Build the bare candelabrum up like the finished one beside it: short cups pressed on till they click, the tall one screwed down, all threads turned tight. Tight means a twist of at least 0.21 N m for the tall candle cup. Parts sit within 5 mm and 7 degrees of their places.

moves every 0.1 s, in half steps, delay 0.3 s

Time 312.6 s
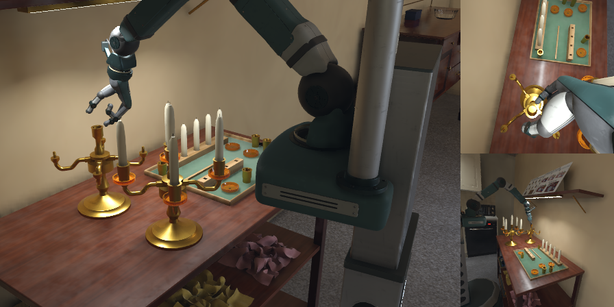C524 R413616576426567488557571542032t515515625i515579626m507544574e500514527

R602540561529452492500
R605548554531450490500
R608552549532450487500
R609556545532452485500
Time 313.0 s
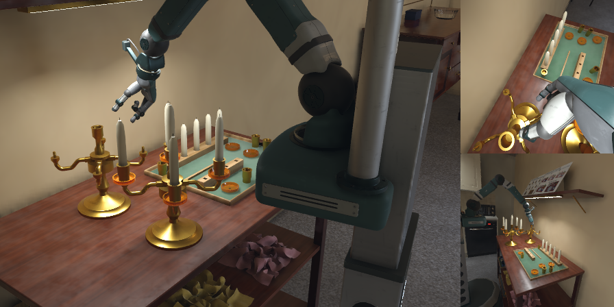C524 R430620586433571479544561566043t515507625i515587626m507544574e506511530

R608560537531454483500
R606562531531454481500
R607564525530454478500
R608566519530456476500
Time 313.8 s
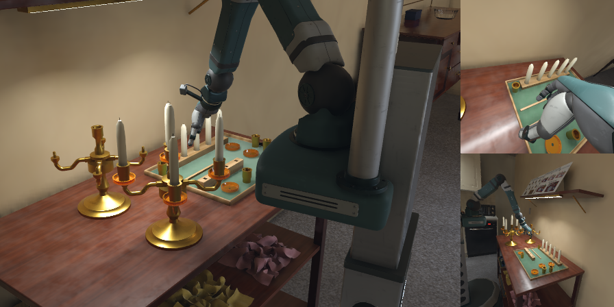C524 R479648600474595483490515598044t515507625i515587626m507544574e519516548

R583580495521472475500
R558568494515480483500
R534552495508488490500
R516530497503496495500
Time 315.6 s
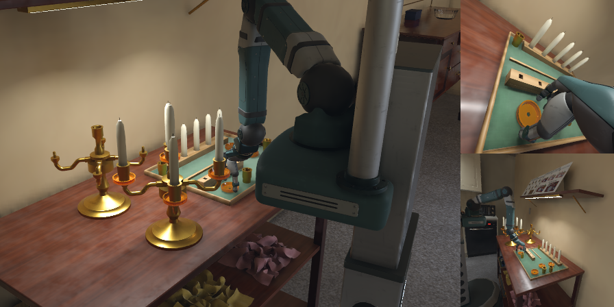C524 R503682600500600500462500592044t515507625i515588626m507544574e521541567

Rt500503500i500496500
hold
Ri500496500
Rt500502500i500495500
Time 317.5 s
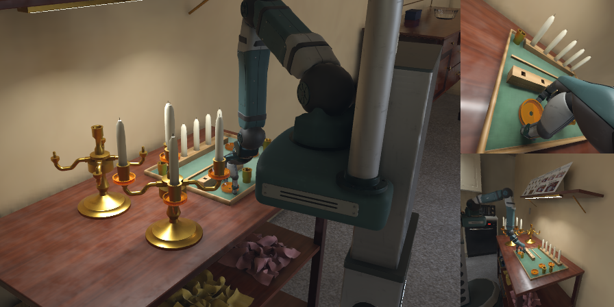C524 R503684600500600500462500592034t515512625i515577625m507544567e520543568

R451422530500492500500
R425416542500488500500m500501498
R406420548500486500500
R393428546500484500500
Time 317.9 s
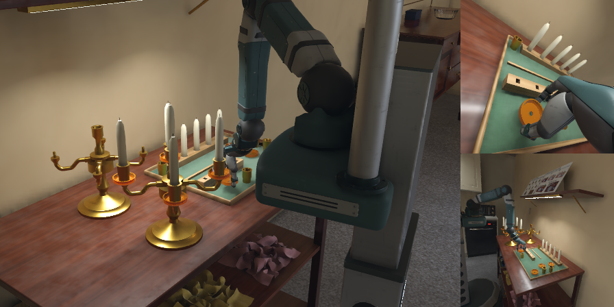C524 R500673602500600500460500592034t515512625i515577625m507544564e520532562

R386434540500484500500
R380438531500484500500
R376442523500482502500
R372446514500482502500
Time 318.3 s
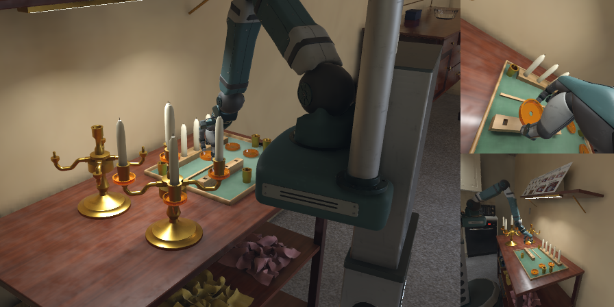C524 R483659611500600500452500588035t515512625i515577625m507545563e517526556

R370448504500482500500
R370450492500482500500
R372454481500482502500
R373458467500480502500
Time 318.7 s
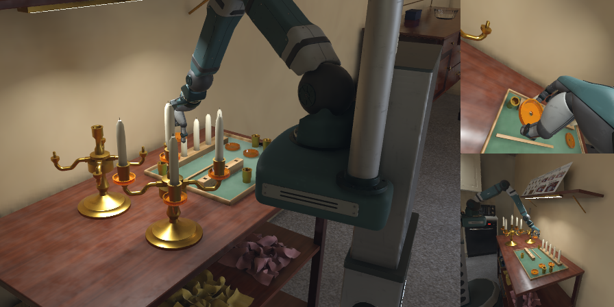C524 R454645617500600500440500580035t515512625i515577625m507545563e507526550

R375460456500480502500
R378464443500480502500
R384470432500480502500
R387472419500478500500
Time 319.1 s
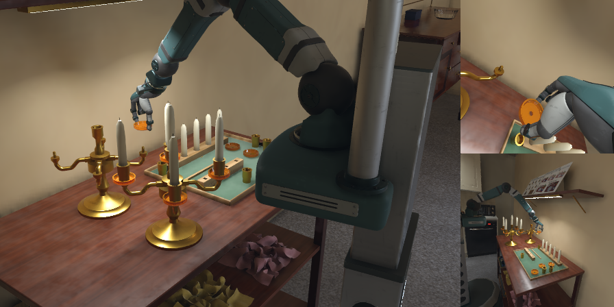C524 R430637614501600500430501572035t515512625i515577625m507545563e501529546

R394478411500478500500
R402484402500478502500
R411490394500480502500
R420498390500480502500
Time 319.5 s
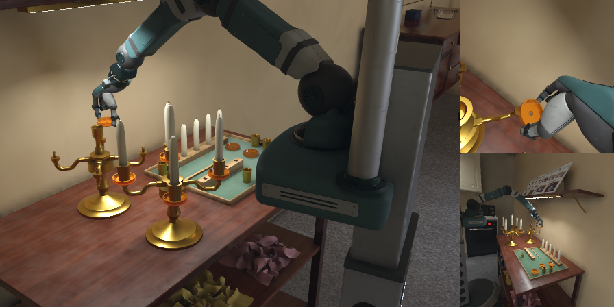C524 R406630601501600500420501560035t515512625i515577625m507545563e491533540

R434510395500482500500
R455522419500486500500
R473526446500492500500
R488518472
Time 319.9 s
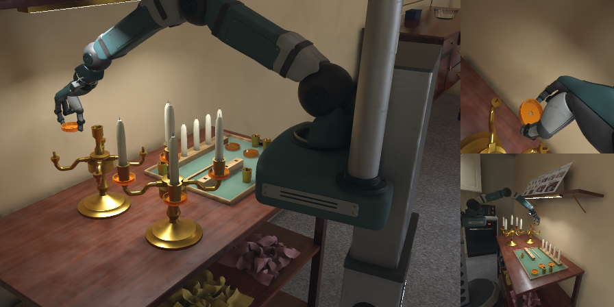C524 R385628577500600500411500546035t515512625i515577625m507545563e482538529

R496506491
R500500498500500502500
hold
hold
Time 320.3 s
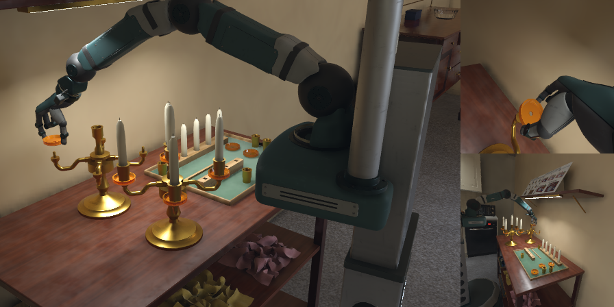C524 R379632568500600500409500541035t515512625i515577625m507545563e479540527

R500500500
R500504500
R500510500
R498512500498502498500
R498512500
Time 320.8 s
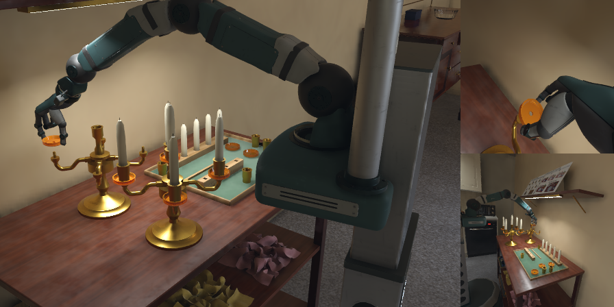C524 R379632567500600500409500541035t515512625i515577625m507545563e479540527

R500512502
R500510502
R500510500498502500500
R498510500
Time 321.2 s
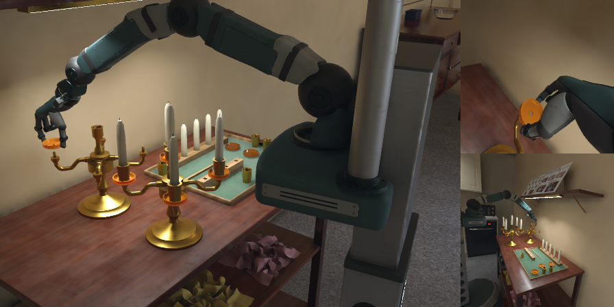C524 R379635567501600499409501542035t515512625i515577625m507545563e478542527

R498512500
R500512500
R500512500
R500510500
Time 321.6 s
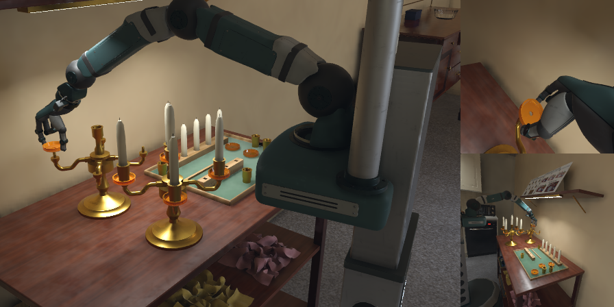C524 R379637568500600499409501542035t515512625i515577625m507545563e478544527

R500510500
R502512500
R502512500
R500512500
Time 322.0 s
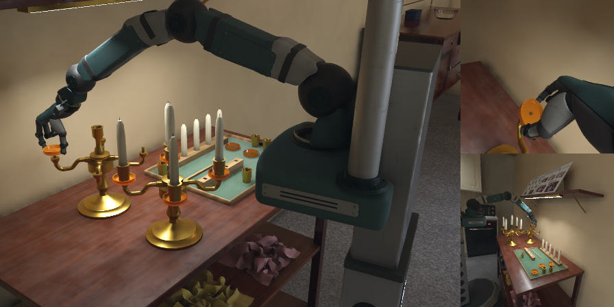C524 R379639568500600498409501543035t515512625i515578625m507545563e477545528

R500508502
hold
hold
hold
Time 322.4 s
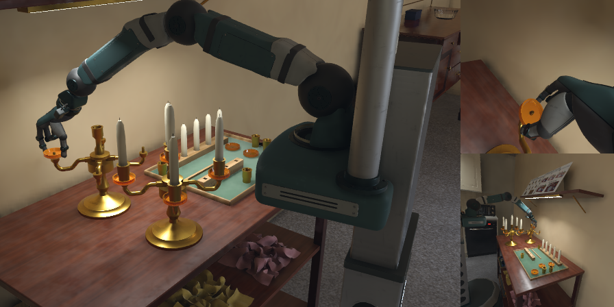C524 R379642567501600498409501543035t515512625i515578625m507545563e477547528

Rt501509499i501491499
Rt500502500i500498500
Rt500498500i500502500
Rt500497500i500504500
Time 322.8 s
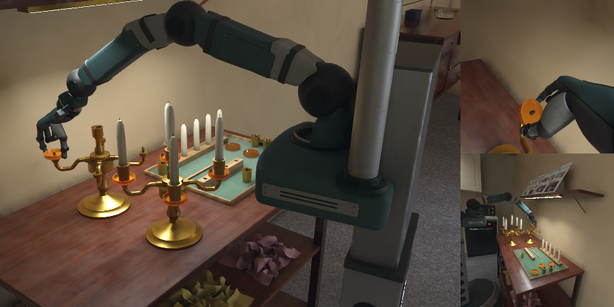C524 R379642568500600499410501543035t515512625i515578625m507545563e477547528

Rt500495500i500507500m500500501
Ri500506500m500499505
Rt500499500m500498507
Ri500501500m500498508
Rm500500506
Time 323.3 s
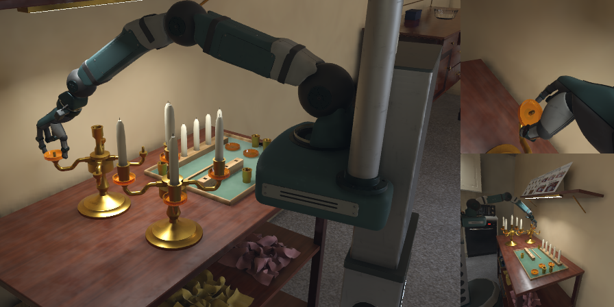C524 R379642568500600499410501543042t515507625i515584625m507545563e477547528

Rm500501504
hold
hold
R500482500m500500501
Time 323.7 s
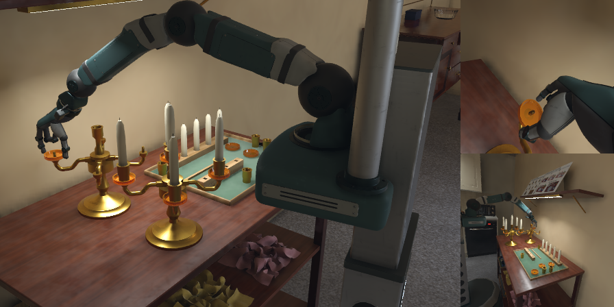C524 R379642568500600499410501543042t516507625i515586625m507543572e477547528

R503462504500502500500
R513448526500506500500
R529446551500508500500t499499500i500501500
R547448578500514500500
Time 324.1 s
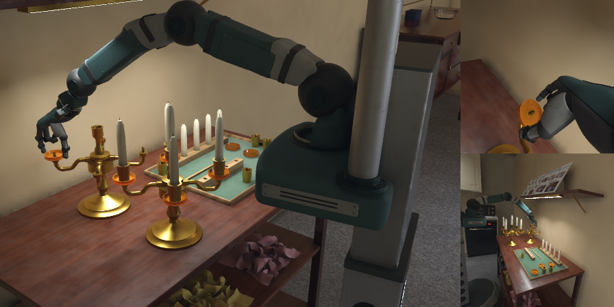C524 R379640568500600499410501543043t516507625i515586625m507544574e478544528

R561452598500518500500t500499500
R573460608500520500500i500501500
R579468608500520500500
R585478607500520498500
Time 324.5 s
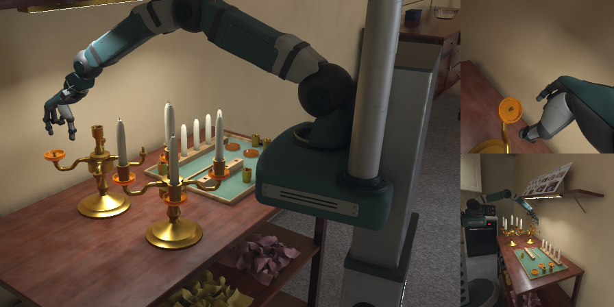C524 R386629580500600498413501550044t515507625i515587625m507544574e484537533

R589484604500520498500
R595490603502520500500
R598494598502520500500
R601500596500520500500
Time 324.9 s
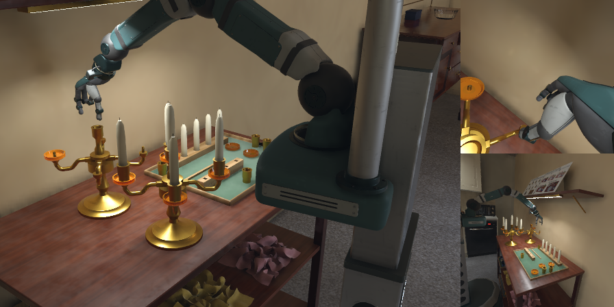C524 R401623599500600498421501561044t515506625i515587625m507544574e491532538

R605506593500522500500
R608512590500522500500
R611516583500520498500
R612520579502520498500
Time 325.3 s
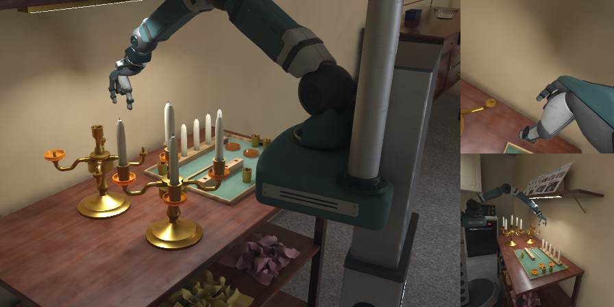C524 R424622622500600499432500573044t515506625i515587625m507544574e502529548

R614524577502520500500
R617530572500522500500
R618532568500522500500
R619536563502520500500
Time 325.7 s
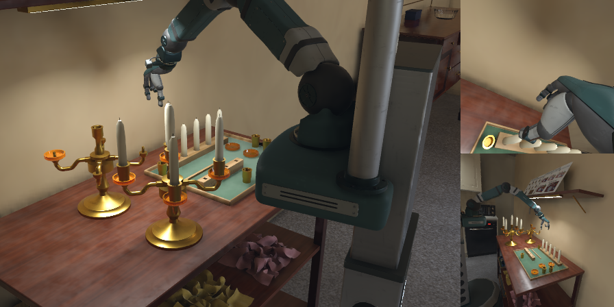C524 R447625639500600499444501583044t515506625i515587625m507544574e511529555

R620542559502520500500
R619550553500520498500
R618554549500520498500
R617558543502518500500
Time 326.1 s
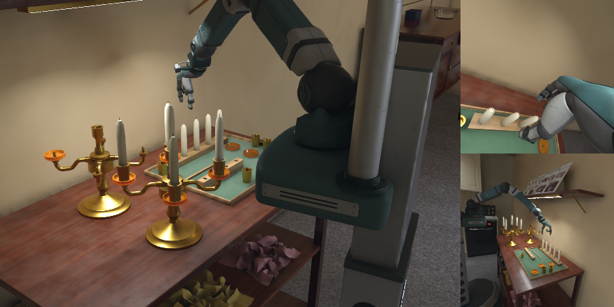C524 R468632651499600500456500590044t515506625i515587625m507544574e518531560

R616562540502518500500
R615570534500518500500
R610576529500518500500
R599584523502516500500
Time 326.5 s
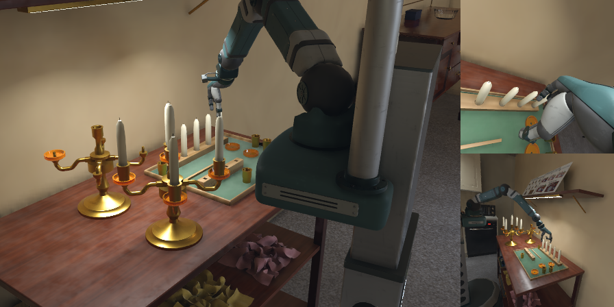C524 R496645662500600500471500596044t515506625i515587625m507544574e529540570

R585586515502512500500
R557574509500508500500
R531558504500504500500
R513532502
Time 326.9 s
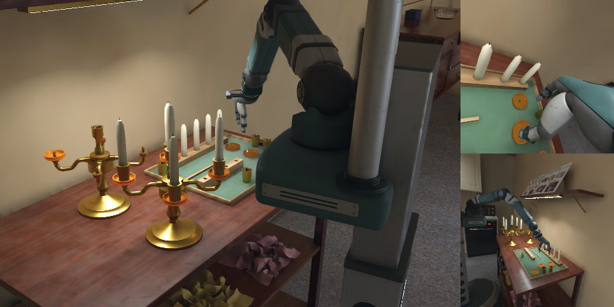C524 R515659667500600500483500598044t515506625i515587625m507544574e536548574

hold
hold
R502500500
R502502500
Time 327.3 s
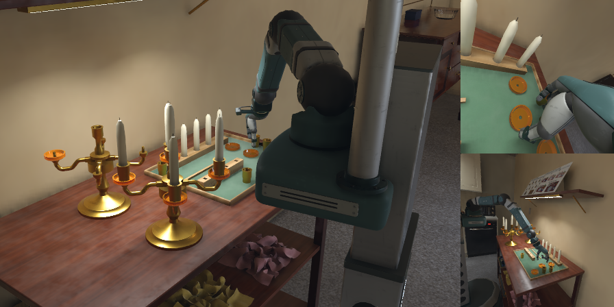C524 R523672668500600500486500599044t515506625i515587625m507544574e539558578

R500518500
R498534502
R498542502
R498540502
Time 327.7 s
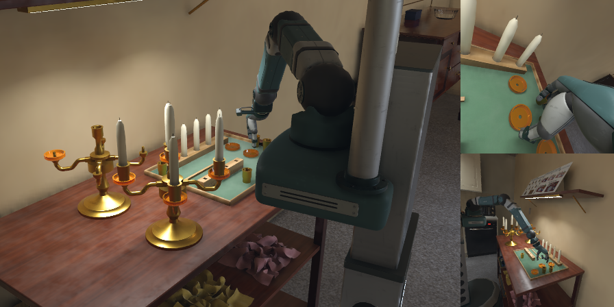C524 R524673668500600500486500599044t515506625i515587625m507544574e539559578

R500534500502500502500
R500528498
R500516498
R500504500500500500500
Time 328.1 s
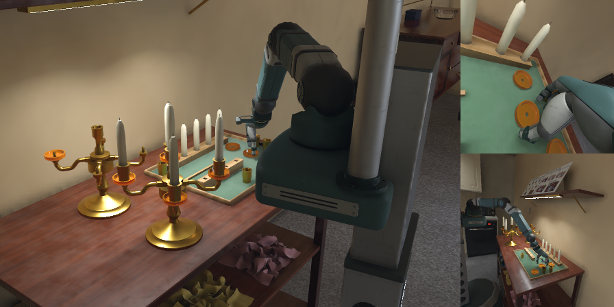C524 R523681669500600500487500599044t515506625i515587625m507544574e539566579

hold
Rt500503500i500495500
R500500500
Rt500503500i500495500
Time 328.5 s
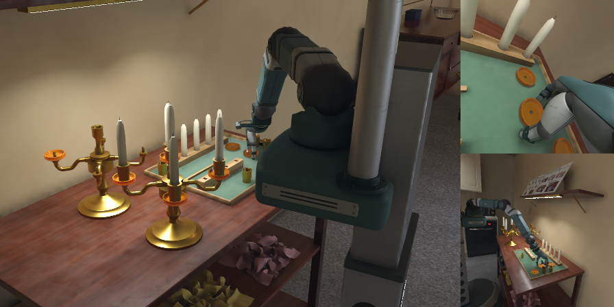C524 R523683669500600500487500599044t515506625i515587625m507544574e539568579

Rt500503500i500495500
Rt500503500i500495500
Rt500503500i500495500
Rt500499500i500499500
Rt500504500i501495500m500500499
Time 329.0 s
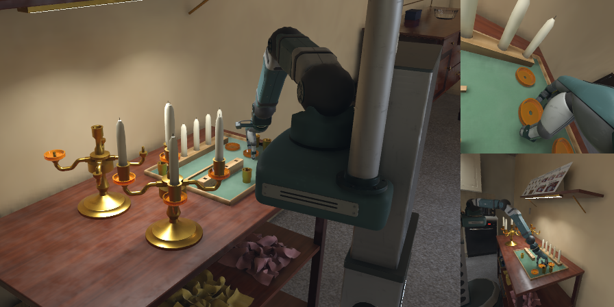C524 R523683669500600500487500599036t515510625i515579625m507544574e539568579

Rt500510499i501490499m500500497
Rt501514499i502487498
Ri501488498m500500497
Rt501515499i501486498m500500497
Rt501515498m500500497
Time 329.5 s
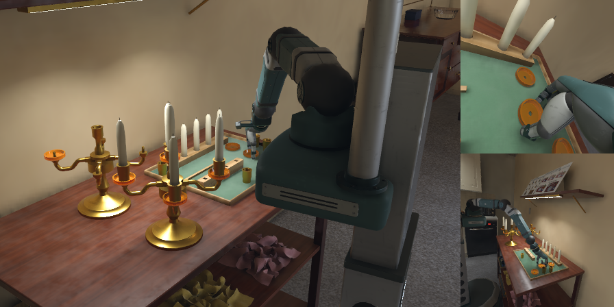C524 R523683669500600500487500599035t515511625i515578625m507544572e539568579

Rm500500497
Rm500500497
R500496500
R500482498m500500497
R494462493
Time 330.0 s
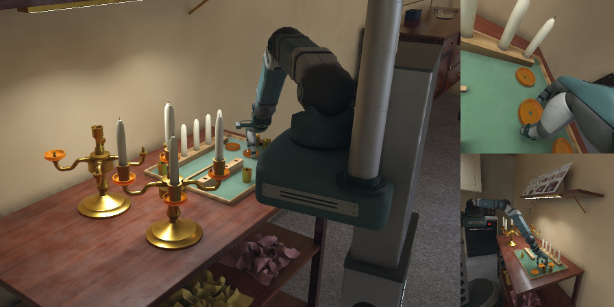C524 R523683669500600500487500599034t515512624i515578625m507544568e539568579

R479446478500496500500
R459436459500492500500m500501498
R439432441498488500500
R424432430498486500500
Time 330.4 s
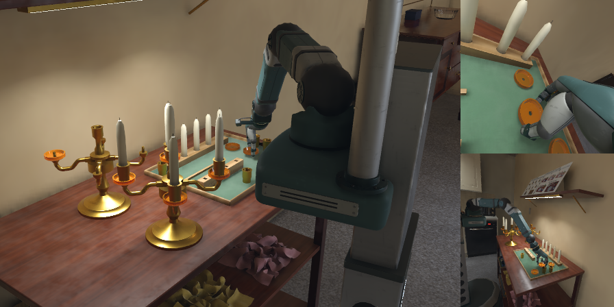C524 R523678668500600501486499599034t515512624i515578625m507544564e538560578

R413438426498482500500
R409442425500480500500
R405446425498480500500
R402446428498480500500
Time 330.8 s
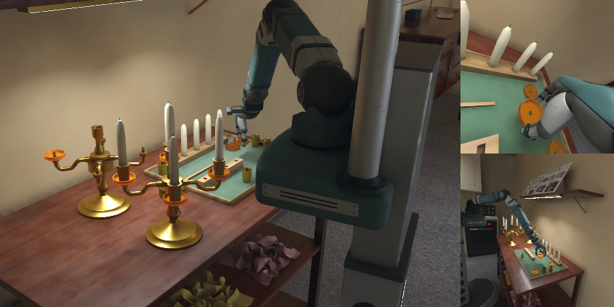C524 R509664655500600501478499597034t515512624i515578625m507545563e531542571

R398450431498480500500
R394452432498478500500
R393454434498478500500
R393456436500478500500
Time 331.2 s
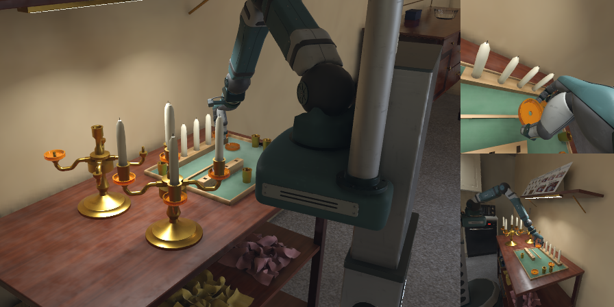C524 R492654642500600501465499594034t515512624i515578625m507545563e525533564

R390456439500478500500
R388458441498478500500
R386462442498478500500
R384462444500478500500
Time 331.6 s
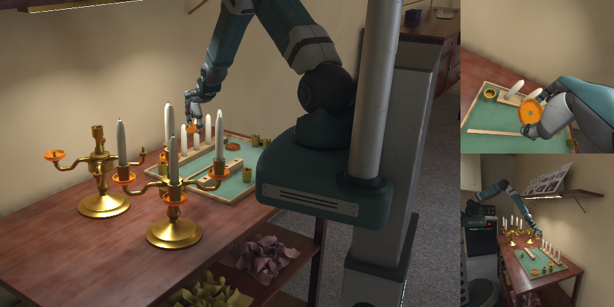C524 R471644629500600501451499587034t515512624i515578625m507545563e516525555

R383466448500478500500
R382468451500480500500
R380472453500480500500
R379476457500482500500
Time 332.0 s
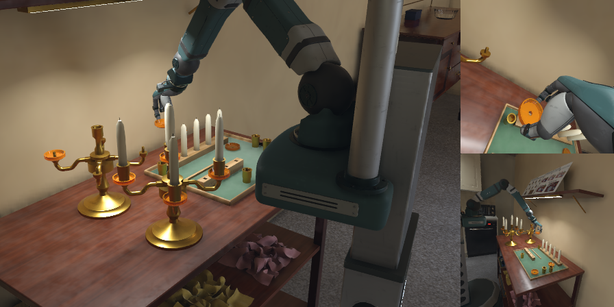C524 R444634616500600500435500576034t515512624i515578625m507545563e506523546

R382486463500484502500
R389496468500486502500
R418512478500490500500
R450522486500494500500
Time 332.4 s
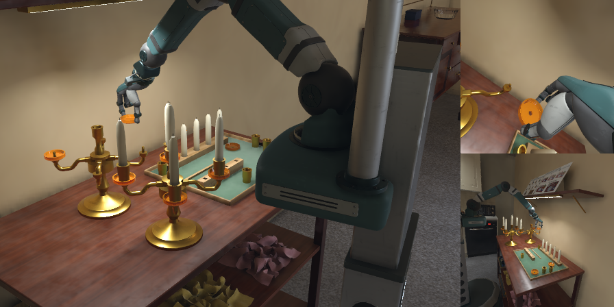C524 R419629607501600500425500566034t515512624i515578625m507545563e496529542

R478518494
R493506497
R498500498500500502500
hold
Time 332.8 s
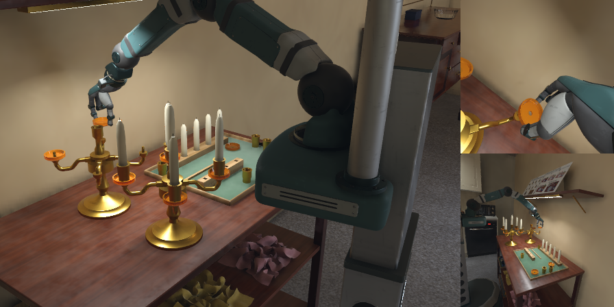C524 R404632603501600500421501561034t515512624i515578625m507545563e490537542

hold
R502504502
R502508502
R500512502500500502500
